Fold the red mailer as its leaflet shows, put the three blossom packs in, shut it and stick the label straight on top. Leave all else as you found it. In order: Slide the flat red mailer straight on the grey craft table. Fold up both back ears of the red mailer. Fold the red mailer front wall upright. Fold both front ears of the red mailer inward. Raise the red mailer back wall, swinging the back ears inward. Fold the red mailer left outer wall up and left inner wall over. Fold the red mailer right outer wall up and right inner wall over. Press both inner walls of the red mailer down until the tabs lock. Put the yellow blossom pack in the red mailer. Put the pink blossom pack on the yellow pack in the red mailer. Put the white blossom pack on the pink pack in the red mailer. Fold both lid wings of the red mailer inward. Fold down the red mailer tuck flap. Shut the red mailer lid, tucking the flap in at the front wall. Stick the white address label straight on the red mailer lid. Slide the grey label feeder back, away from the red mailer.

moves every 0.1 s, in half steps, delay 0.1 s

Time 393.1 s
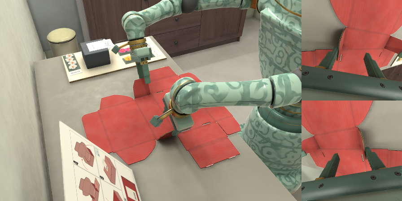C541 R491661457517589457468546583051e536611530 L512660403483589543467454582051e593607381

R515504468500500500486 L487504533500500500486
R512514471 L489512531500500500500
R512522473498500500497 L492522527500500500497
R512526469 L489526531
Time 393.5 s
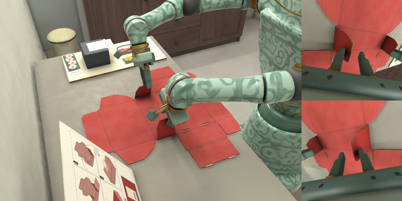C541 R494663450517588457468547583032e536612525 L509662410483588544467453582032e591608385

R516526460 L484528540
R516530462 L486530540
R512532471 L489530531
R507530483 L493530517
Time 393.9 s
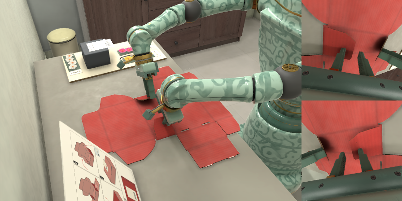C541 R497669442518588456468547582032e538615519 L506668417483588544467453582032e588612391

R503530490 L497532510
R503522494 L499522506
hold
hold
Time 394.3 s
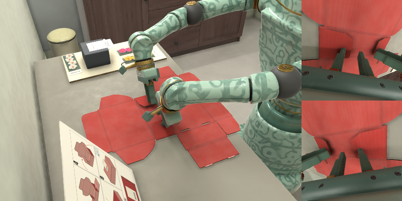C541 R498673441517588456468547582032e539618516 L505672419483588543467453582032e586614394

R502508498 L499510504
R502484498 L499486504
R502452498 L499454504
R502412498 L502416502
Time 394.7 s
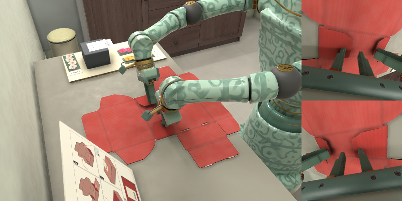C541 R498671441517588457468547582032e539617516 L505670419484589543467454582032e586614394

R506398503500500500503 L506398501502500502495
R514426504504500503500 L510424501500500502500
R523466507510500503504 L518464503498498502489
R542492516517500507500 L541490508493496503500
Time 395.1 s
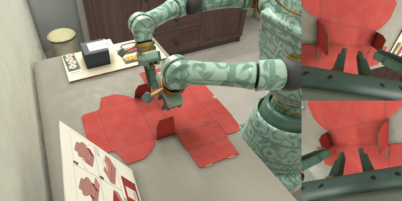C541 R499654441516589458468545583039e538608519 L506653419482588543468453582018e588604391

R562502521525500510500 L565496513489496505500e551472425
R563510523531500511525 L584498520485496506491
R546522515531500511500 L599500526480494509500
R531532507531500511534 L611502530478492511492
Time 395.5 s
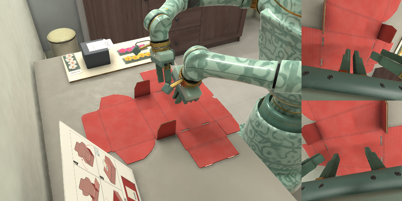C541 R511656445508597478465523591064e537602523 L524653424476592532466461586008e601597373

R524552503531500511500 L620506534476492511500
R516570502531500512516 L624508540472494512500
R508574501523500509500 L620522550468494514500
R504564501 L617540559462494515500
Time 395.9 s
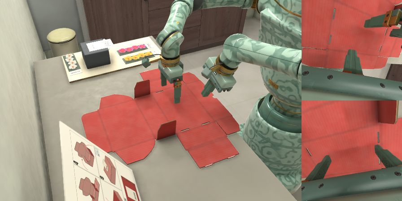C541 R515670445501600499464501593110e539605514 L549655432465593512465475590000e609588369

R502552500 L609558568459496516500
R500542502500500500500 L599570569459496516500
R500524500 L571576553470498512500
R500514500 L540576534483498508500
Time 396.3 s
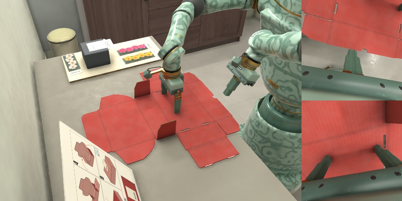C541 R515677446500600500464500593110e539609513 L568667444455588487464495593000e596584385

L508574513e461544559
L488568500498500500500
L471548490
L462524484
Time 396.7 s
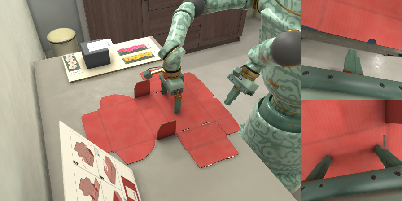C541 R515677446500600500464500593110e540609512 L569683447453587482463500593000e586592399

L464504485
L475492490
L486482496
L496474499
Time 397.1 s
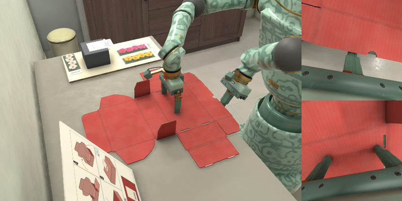C541 R515677446500600500464500593110e540609512 L563683444454587482463499593000e587594395

L502468500
L500462500
L494458497504500503500
L488456496507500505500
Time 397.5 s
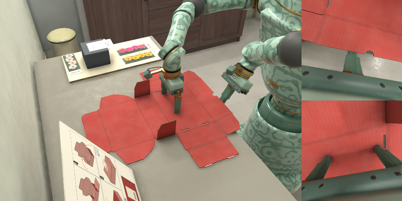C541 R515677446500600500464500593110e540609512 L563675444453587483464498593000e590588393

L483458493513500506500
R502514500 L477460493519500509500e534488448
L471464490525500510500e542498435
L467466487531500512500e549514428
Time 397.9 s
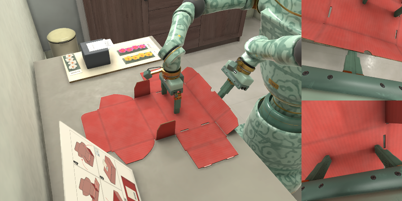C541 R515677445500600500465500594110e540609512 L560668443450586493464487592000e594586386

L458468482532500515500
L453472479532500515500
L447480478533498513500
L445490478533498513500
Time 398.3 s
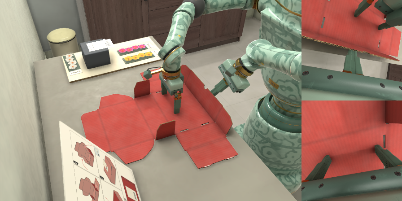C541 R515677445500600500465500594110e540609512 L551662440442581513466462586000e605591371

L445500478531500512500
L447508478525500512500e526546471
L449520478515500508500e510534487
L452532481e496528499
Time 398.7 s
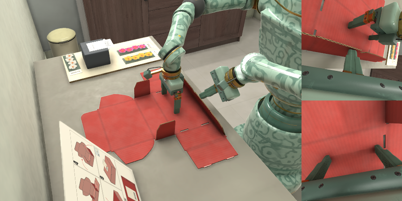C541 R515677445499600500465500594110e540609512 L541662436436572528470444577000e612601362

L462536484e489524506
L471534488e489522506
L477534491500498500500e491520505
L481536491
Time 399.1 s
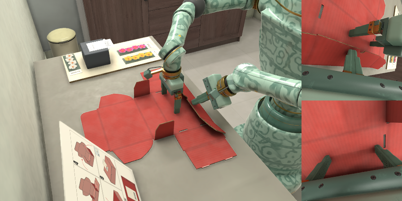C541 R515677445499600500464500593110e540609512 L535667433435570529471442576000e611606363

L485532492
hold
hold
hold
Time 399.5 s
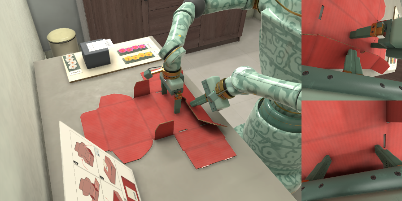C541 R515677445499600500464500593110e540609512 L534668433434569530472441576000e611607363

R502514500500498498500 L491524495
hold
hold
hold
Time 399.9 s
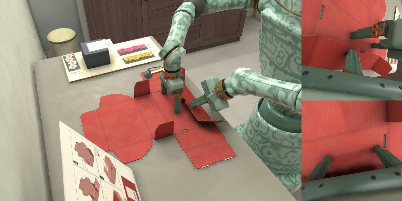C541 R515677445499600500464500593110e539609512 L533669433435570529472441576000e611608363

hold
hold
hold
hold
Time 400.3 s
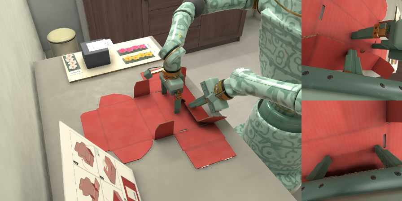C541 R515677445499600500464500593110e539609512 L533670433435570529471441576000e611608363

hold
hold
hold
hold
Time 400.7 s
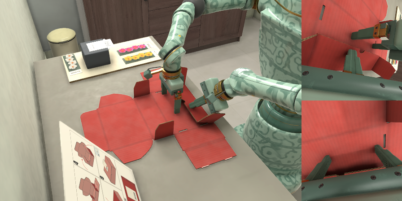C541 R515677445499600500464500593110e539609512 L533670433435570529471442576000e611608363

L498508498
L504490501498502498500
L516468504498504498500
L534456505
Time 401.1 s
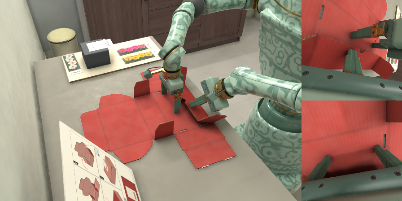C541 R515677445500600500464500593110e539609512 L534668433436571530472442577000e611607363

L552454503500500498500e531466482
L561458495503494490500e535458483
L561462487507484477500
L554470473513462449500
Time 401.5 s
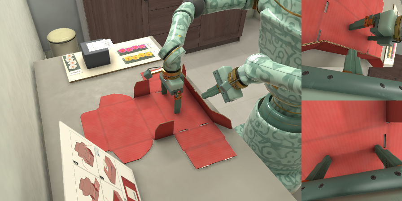C541 R515677445500600500464500593110e539609513 L546657432440575528464443573000e618597359

L551476467517442428500
L549484471514430429500
L546494472507422440500e480458525
L544502472500410447500
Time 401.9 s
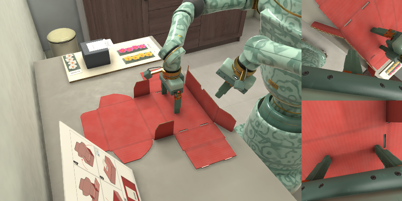C541 R515677445500600500464500593110e539609513 L557653426470594515413466537000e617587362

L542504472497402451500
L536506473496408457500
L529510478497422465500
L518526484497452479500
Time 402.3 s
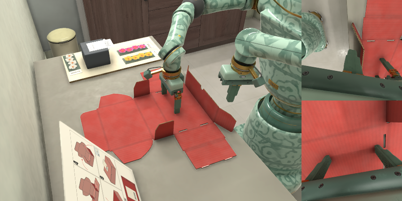C541 R515677445500600500464500593110e539609513 L564654421493600502402493481000e614584366

L508544489497480490500
L499556490499494496500
L494556485
L487538466
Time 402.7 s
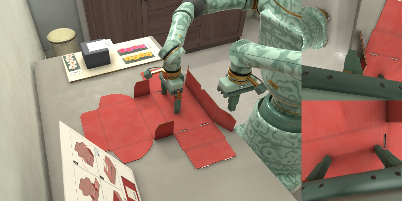C541 R515677445500600500464500593110e539609513 L565663418500600500406500466000e611589366

L479514448500500500514
L472500454
L468500469500500502523e500496502
L468500483
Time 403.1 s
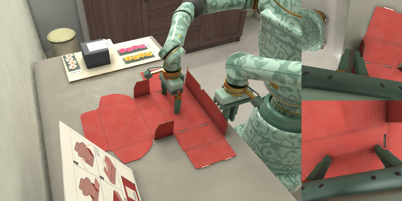C541 R515677445500600500464500593110e539609513 L560666409500600500406500466029e613592364

L469500493500500500519
L468500510
L464500523500500500506
L468502538
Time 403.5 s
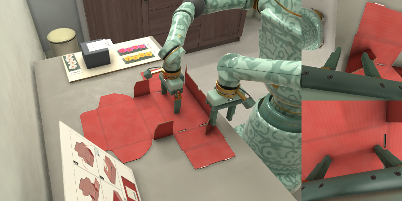C541 R515677445499600500464500593110e540609512 L554666409500600500406500465057e610591366

L473502547500500502497
L481502550
L485500550500502500493
L489500547
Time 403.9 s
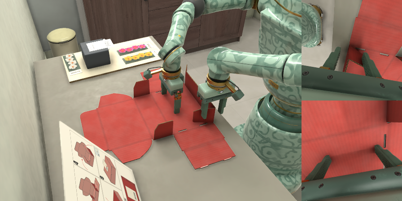C541 R515677445499600500464500593110e539609512 L549666420500600500406500466047e601592375

L496500542502498500493
L500500530502492500500
R502510500500498498493 L499500520500488500493
R500496502 L498500514500484500500
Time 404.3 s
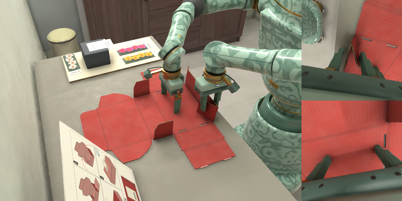C541 R515677445500600500464500593110e540609512 L548666427500600500407500462033e598592378

R497476506 L499500510500486500493
R496442512498504500493 L501500504500492500500
R501416520498514500500 L502498502500496500493
R519410535500538500493
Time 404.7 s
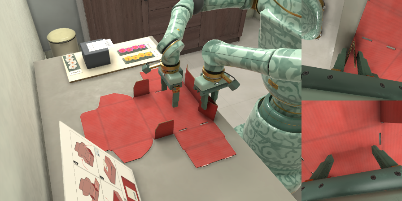C541 R514669447500600500466500594096e539605514 L548666428500600500411500455019e597593379

R538414546500564500500 L502500500500500500493
R549432556500580500493
R556454561500588498500 L502500500500500500496
R565480568500596498493
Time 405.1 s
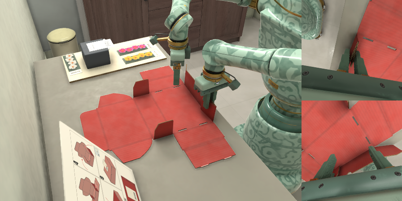C541 R522653457499600499514501599082e537595527 L548666428500600500411500455010e597593379

R574498577500602498500e492522582 L500500500500500500497
R579510584501606496493
R577514582501604496500
R559518565502580498493
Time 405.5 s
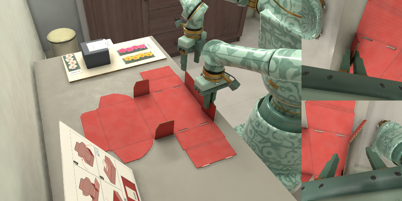C541 R537653473500600499578501563068e536598544 L548667428500600500411500455009e597593379

R540526544502552498500
R519554523500526498493
R500576512500510498500
R484560514500502498493
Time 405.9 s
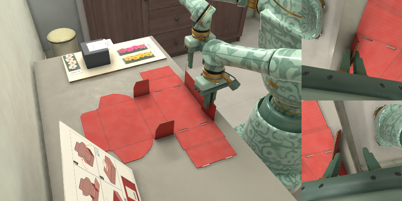C541 R544661481500600500594500534054e536605554 L548667428500600500411500455009e597593379

R471526518
R459506520
R453500515
R455498506
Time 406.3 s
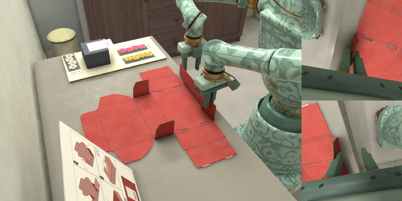C541 R537667485500600500594500534047e537610558 L548667428500600500411500454009e597593379

R464498495
R474498484
R481498475500500502508
R491498462
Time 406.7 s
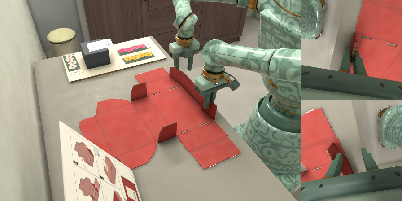C541 R529667483501600500594500534047e537609557 L547667428499600500411500454009e597593379

R503498454500500500506
R511500449
R518500448500498500493
R523500451
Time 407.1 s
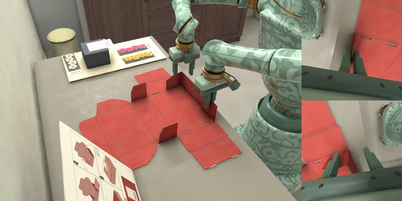C541 R530667474500600500594500533056e535609548 L548667428500600500411500454009e597593379

R527498455498500500493
R525498465
R520500477500500500493
R514500484
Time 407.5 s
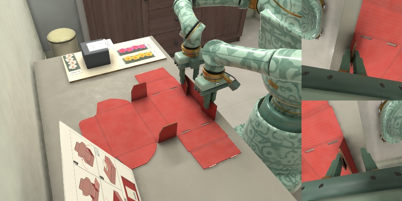C541 R534667465500600500594500533038e535610539 L548667428500600500411500455009e597593379

R512500490500500500493
R507498493
R505498497500500500493
hold
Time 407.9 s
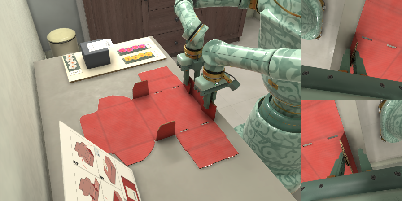C541 R536667463500600500594500533024e535610536 L548667428500600500411500455009e597593379

R502500500498498500493
hold
R502500502500500500493
hold
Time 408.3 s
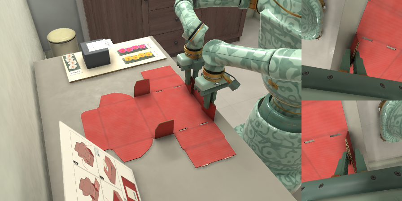C541 R536667463500600499594500534011e535610536 L548667428500600500410500456009e597593379

R504500503500500500496
hold
R504500501500498498497
R504500501500498498497
